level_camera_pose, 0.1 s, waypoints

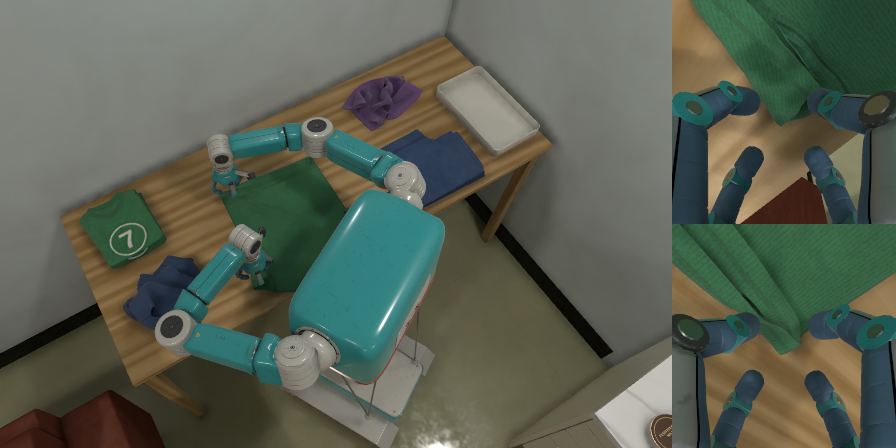R -355 1501 939, -6 100 2, -85 -5 -52, 45, tips 0 -29 123, 29 0 123, 0 29 123, -29 0 123. L -243 1502 637, 0 100 -1, 89 0 45, 44, tips 0 29 123, 29 0 123, 0 -29 123, -29 0 123. Base. Camera 2351, 0 88 47, 100 0 0
R411875485494600502415495448045t500500500i500500500m500500500r500500500 L439875409500600499589500545044t500500500i500500500m500500500r500500500 B500500500

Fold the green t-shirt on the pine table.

R409877484493600502415495447045i499500500m500501500 L438878408500600499593500537044i501500500 B500500499
